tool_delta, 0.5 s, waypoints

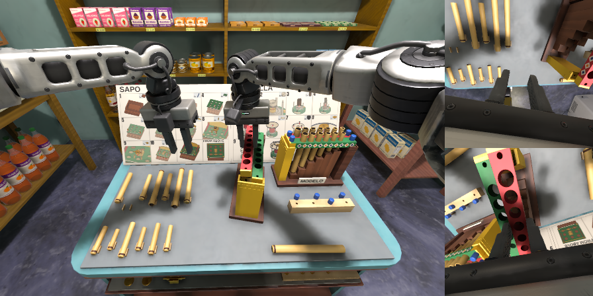R 75 331 435, 13 99 -2, -97 13 18, 26. L -104 302 374, 12 99 -2, 98 -12 -17, 32. Base. Head 0 39. Camera 552, 0 63 78, 100 0 0

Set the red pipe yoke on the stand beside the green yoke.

R499503519500500500493 L500500501500500500500 B500500500
